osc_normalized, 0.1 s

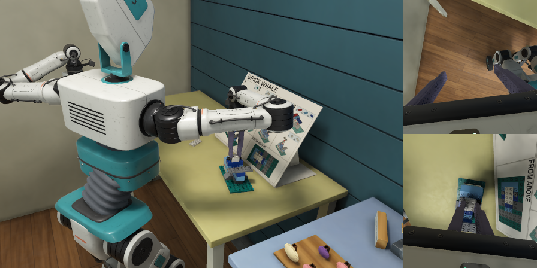R 417 -260 882, 1 0 -100, 71 -70 1, 24. L 218 440 972, 0 0 -100, 0 -100 0, 128. Base. Camera -633 -813 1569, 74 50 -45, 57 -82 1

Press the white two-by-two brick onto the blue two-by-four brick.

[0.000, 0.000, 0.025, 0.010, 0.007, 0.000, 0.46, 0.000, 0.000, 0.000, 0.000, 0.000, 0.000, -1.00, 0.000, 0.000, 0.000]
